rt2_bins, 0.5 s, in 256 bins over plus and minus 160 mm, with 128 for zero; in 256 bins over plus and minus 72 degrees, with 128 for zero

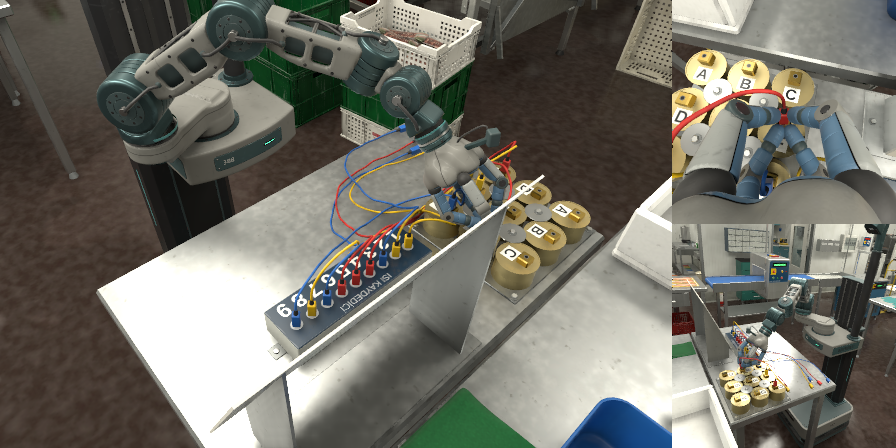R 695 189 88, 66 16 -73, -33 -81 -48, 11, tips 0 -19 157, 19 0 157, 0 12 153, -11 0 153. Base. Camera 1009 -427 717, -53 46 -71, 66 75 -1

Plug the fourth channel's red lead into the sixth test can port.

0 123 127 127 122 150 127 255 128 133 125 122 128 124 128 122 124 134 128 124 128 128 128
